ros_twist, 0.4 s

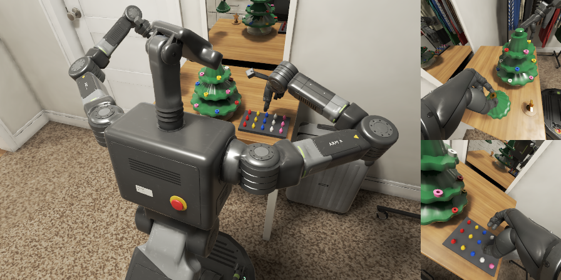R 492 -125 913, -3 17 -99, 98 19 0, 44, tips 15 17 124, 23 76 125, 7 76 126, -10 40 66, -21 39 59. L 537 315 992, -32 -27 -91, -65 76 0, 5, tips 16 -31 124, 16 -58 126, 6 -44 65, -10 -41 58, -22 -41 52. Base. Camera -377 -325 1596, 63 33 -70, 40 -91 -7

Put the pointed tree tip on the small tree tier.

right_twist: {linear: {x: 0.000, y: 0.000, z: 0.000}, angular: {x: 0.00, y: 0.00, z: 0.00}}
right_gripper: {position: 0.044}
right_thumb: {thumb_x: 0.000, thumb_y: 0.000, thumb_z: 0.000}
right_index: {index_x: 0.000, index_y: 0.000, index_z: 0.000}
right_middle: {middle_x: 0.000, middle_y: 0.000, middle_z: 0.000}
right_ring: {ring_x: 0.000, ring_y: 0.000, ring_z: 0.000}
right_little: {little_x: 0.000, little_y: 0.000, little_z: 0.000}
left_twist: {linear: {x: -0.012, y: -0.129, z: 0.196}, angular: {x: 0.00, y: 0.00, z: 0.00}}
left_gripper: {position: 0.000}
left_thumb: {thumb_x: 0.000, thumb_y: 0.000, thumb_z: 0.000}
left_index: {index_x: 0.000, index_y: 0.000, index_z: 0.000}
left_middle: {middle_x: 0.000, middle_y: -0.003, middle_z: -0.002}
left_ring: {ring_x: 0.000, ring_y: 0.000, ring_z: 0.000}
left_little: {little_x: -0.001, little_y: -0.002, little_z: -0.002}
cmd_vel: {linear: {x: 0.000, y: 0.000}, angular: {z: 0.000}}
